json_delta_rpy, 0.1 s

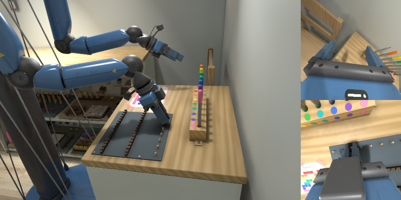R 543 -32 834, 44 1 -90, 0 -100 -1, 11. L 550 309 950, 82 18 -54, 38 -88 29, 94. Base. Camera 676 -674 1273, -24 85 -48, 97 22 -9

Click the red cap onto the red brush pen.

{"right": {"position": {"x": 0.1, "y": 0.0, "z": 5.7}, "grip": 0.00}}
